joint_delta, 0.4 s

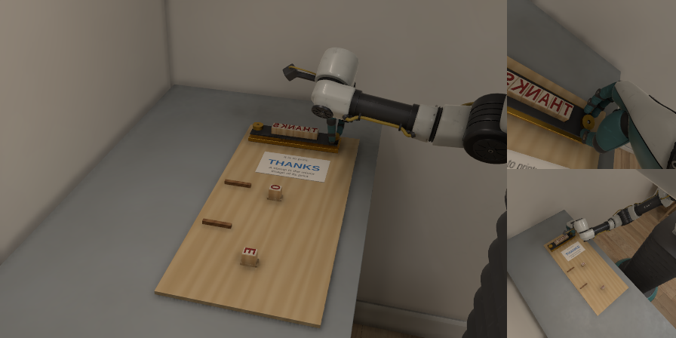R joints 19 29 75 -10 -94 86, 428 -547 44, -1 0 -100, -10 -100 0, 26, tips 14 27 124, 24 67 125, 6 68 126, -10 41 59, -21 40 53. Torso joints 398. Base. Camera 335 596 654, 20 -82 -53, -97 -25 1

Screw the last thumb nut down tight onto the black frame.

R330626655706733218502t501499500i500501500m500499500r500500504l500499505 B500500500
